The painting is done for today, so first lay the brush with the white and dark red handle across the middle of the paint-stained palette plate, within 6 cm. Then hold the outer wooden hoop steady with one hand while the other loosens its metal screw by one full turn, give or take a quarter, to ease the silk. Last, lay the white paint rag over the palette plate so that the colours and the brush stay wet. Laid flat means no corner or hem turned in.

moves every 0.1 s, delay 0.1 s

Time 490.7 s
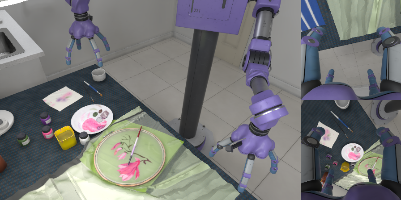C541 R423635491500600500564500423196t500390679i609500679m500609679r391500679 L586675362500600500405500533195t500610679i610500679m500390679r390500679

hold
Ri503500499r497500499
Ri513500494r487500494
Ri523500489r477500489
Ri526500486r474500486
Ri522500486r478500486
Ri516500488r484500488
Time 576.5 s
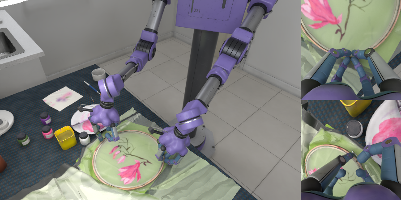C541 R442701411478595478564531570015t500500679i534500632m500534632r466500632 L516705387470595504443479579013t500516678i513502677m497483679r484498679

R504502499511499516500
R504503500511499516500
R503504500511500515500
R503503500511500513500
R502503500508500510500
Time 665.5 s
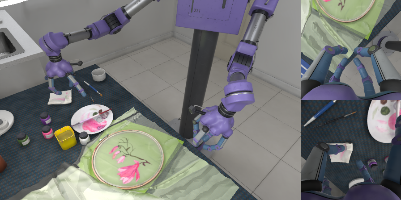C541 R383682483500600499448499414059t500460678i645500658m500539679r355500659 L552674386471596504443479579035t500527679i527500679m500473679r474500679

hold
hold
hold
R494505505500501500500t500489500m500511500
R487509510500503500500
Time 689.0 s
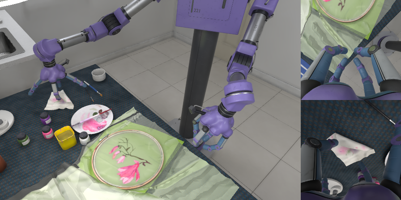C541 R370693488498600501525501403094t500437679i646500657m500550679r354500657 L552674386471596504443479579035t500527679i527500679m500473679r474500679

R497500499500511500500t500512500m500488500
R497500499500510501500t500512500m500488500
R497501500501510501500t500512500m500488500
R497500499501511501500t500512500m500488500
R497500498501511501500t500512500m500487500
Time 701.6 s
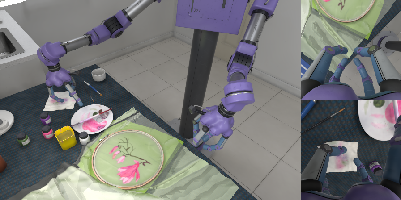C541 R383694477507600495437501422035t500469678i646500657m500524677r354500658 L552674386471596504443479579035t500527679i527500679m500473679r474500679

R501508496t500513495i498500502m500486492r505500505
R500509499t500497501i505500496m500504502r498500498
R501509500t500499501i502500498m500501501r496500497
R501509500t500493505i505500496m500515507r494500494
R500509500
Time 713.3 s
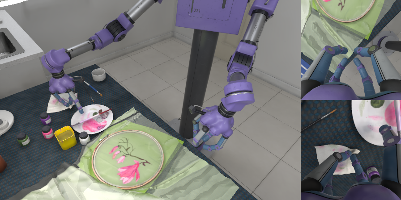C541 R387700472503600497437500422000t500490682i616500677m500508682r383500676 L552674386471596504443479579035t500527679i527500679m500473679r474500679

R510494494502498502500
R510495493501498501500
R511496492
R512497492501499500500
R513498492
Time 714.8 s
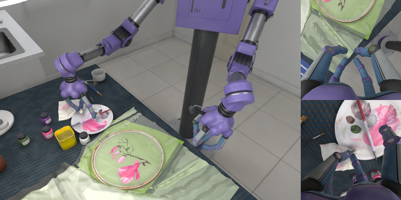C541 R406697459500600500441500419000t500490682i615500677m500508682r384500677 L552674386471596504443479579035t500527679i527500679m500473679r474500679

R504500497
hold
hold
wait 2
R504500498
R509499497
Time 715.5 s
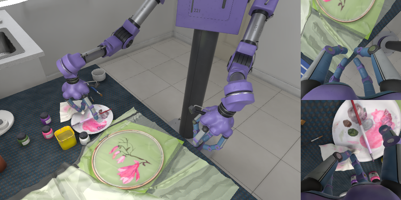C541 R408697458500600500441500419000t500490682i615500677m500508682r384500677 L552674386471596504443479579035t500527679i527500679m500473679r474500679

R511499496
R510499496
R510500495
R511500495
R511500496
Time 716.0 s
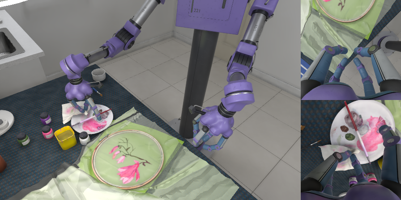C541 R413696455500600500441500419000t500490682i615500677m500508682r384500677 L552674386471596504443479579035t500527679i527500679m500473679r474500679

R509499497
R505499498
hold
hold
hold
R504500499
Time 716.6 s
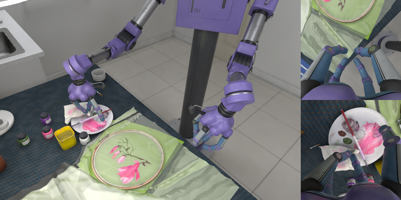C541 R416696454500600500441500419000t500490682i615500677m500508682r384500677 L552674386471596504443479579035t500527679i527500679m500473679r474500679

R508500498
R510500497
R510500497
R510499497
R509499498
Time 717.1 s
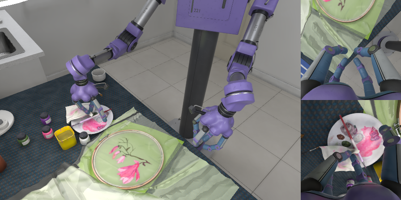C541 R420696453500600500441500419000t500490682i615500677m500508682r384500677 L552674386471596504443479579035t500527679i527500679m500473679r474500679

R509500498
R510500497
R510500497
R509500498
R509500498
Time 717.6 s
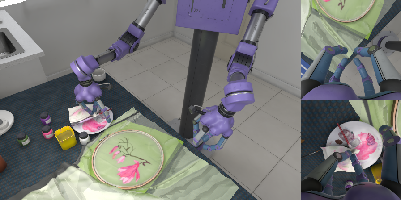C541 R425695451500600500441500419000t500490682i615500677m500508682r384500677 L552674386471596504443479579035t500527679i527500679m500473679r474500679

R509500497
hold
hold
hold
hold
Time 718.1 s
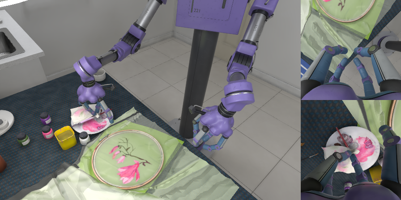C541 R429696450500600500441500419000t500490682i615500677m500508682r384500677 L552674386471596504443479579035t500527679i527500679m500473679r474500679

R499497498500503500500
R497494496500507500500
R496494493500509500500
R496495492500509500500
R498496491500509500500
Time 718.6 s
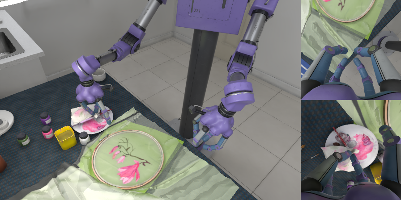C541 R427694448500600500433500426000t500490682i615500677m500508682r384500677 L552674386471596504443479579035t500527679i527500679m500473679r474500679

R500498491500509501500
R501499491499508501500
R501500491500507500500
R500500492500507500500
R500500492500506500500
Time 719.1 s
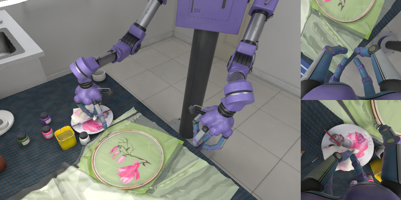C541 R427693444500600501423500436000t500490682i615500677m500508682r384500677 L552674386471596504443479579035t500527679i527500679m500473679r474500679

R500500496
hold
hold
R501497502499498500500
R503495503500495500500
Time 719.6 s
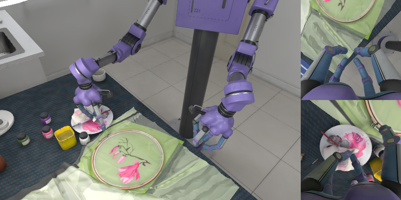C541 R427693442500600500420500439000t500490682i615500677m500508682r384500677 L552674386471596504443479579035t500527679i527500679m500473679r474500679

R504494503500492500500
R505495502500492500500
R506496501500492500500
R507498499500493500500
R507500497500493500500
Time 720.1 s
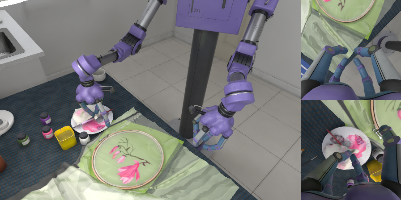C541 R430690443499600500430499429000t500490682i615500677m500508682r384500677 L552674386471596504443479579035t500527679i527500679m500473679r474500679

R506500498501494500500
R504500499
R502500499
hold
hold
R499496501
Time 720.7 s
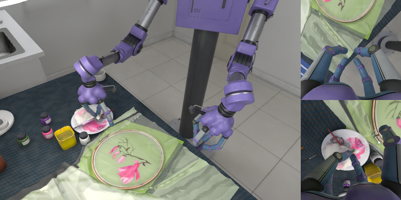C541 R432690442499600501434500425000t500490682i615500677m500508682r384500677 L552674386471596504443479579035t500527679i527500679m500473679r474500679

R498493502
R497492502
R498492501
R498492501
R497492502
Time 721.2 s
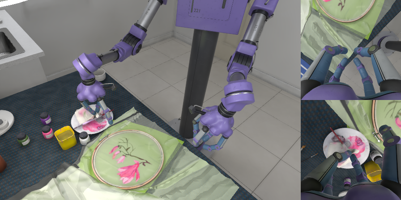C541 R431687443499600501434500425000t500490682i615500677m500508682r384500677 L552674386471596504443479579035t500527679i527500679m500473679r474500679

R497492502
R497492502
R499495501
hold
R500500500
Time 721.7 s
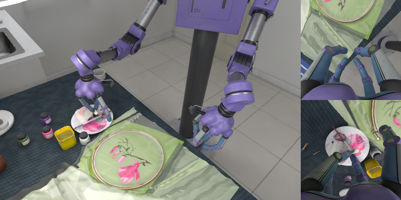C541 R430683444499600500434500425000t500490682i615500677m500508682r384500677 L552674386471596504443479579035t500527679i527500679m500473679r474500679

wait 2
R503500498
R506499496
R507498494
R506498494
R506499495
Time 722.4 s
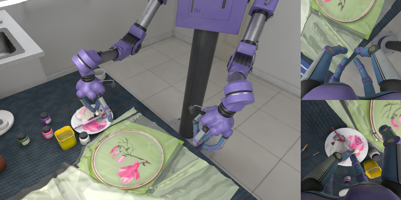C541 R432682442499600501434500425000t500490682i615500677m500508682r384500677 L552674386471596504443479579035t500527679i527500679m500473679r474500679

R507499495
R507499495
R506499495
R504499497
hold
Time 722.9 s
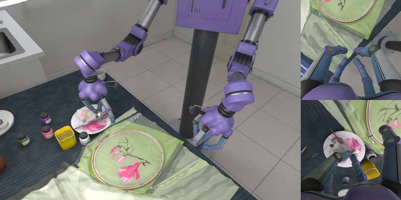C541 R435682440499600501434500425000t500490682i615500677m500508682r384500677 L552674386471596504443479579035t500527679i527500679m500473679r474500679

hold
hold
hold
hold
hold
R501503499
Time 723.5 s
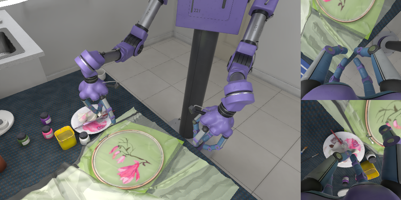C541 R436682439499600501434500425000t500490682i615500677m500508682r384500677 L552674386471596504443479579035t500527679i527500679m500473679r474500679

R502506498
R502508498
R502508498
R502507498
R502507498
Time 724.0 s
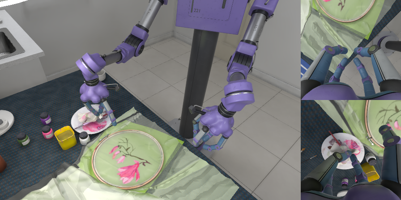C541 R436685439499600501434500425000t500490682i615500677m500508682r384500677 L552674386471596504443479579035t500527679i527500679m500473679r474500679

R502507498499500500500
R503508498
R503508498
R502507498
R501504499
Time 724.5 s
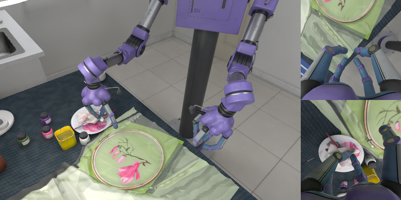C541 R438689437499600500434500425000t500490682i615500677m500508682r384500677 L552674386471596504443479579035t500527679i527500679m500473679r474500679

hold
hold
hold
hold
hold
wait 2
